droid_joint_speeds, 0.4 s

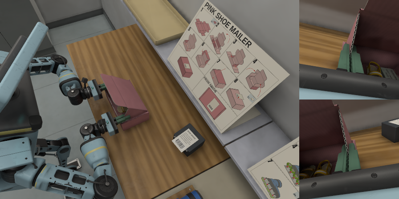R joints 93 41 -101 128 -30 -90 99, 537 -145 938, 100 2 -3, 2 -100 0, 2. L joints 76 30 -81 123 -35 -88 82, 537 84 942, 100 0 -4, 0 -100 0, 2. Torso joints 393. Base. Camera 404 -673 1905, 24 49 -84, 90 -45 0

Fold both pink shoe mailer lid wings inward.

[0.00, 0.01, 0.00, 0.00, 0.00, 0.01, 0.00, 0.85, 0.00, 0.00, -0.01, 0.00, -0.01, 0.00, 0.00, 1.00, 0.000, 0.000, 0.000, 0.000]
